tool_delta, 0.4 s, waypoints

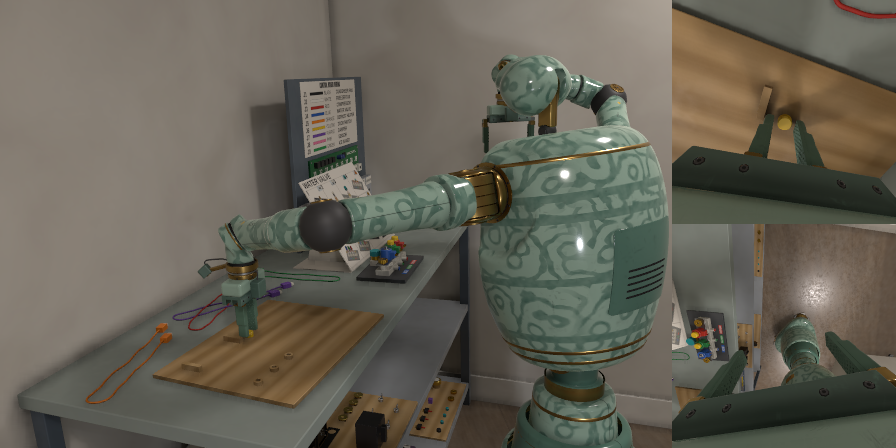R 476 205 1659, 0 100 0, 100 0 -5, 110. L -224 507 1192, -1 100 1, 35 -1 94, 29. Base. Camera 537, -1 23 97, 100 6 0

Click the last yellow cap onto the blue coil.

R500500500 L500500505500500500500 B500500500
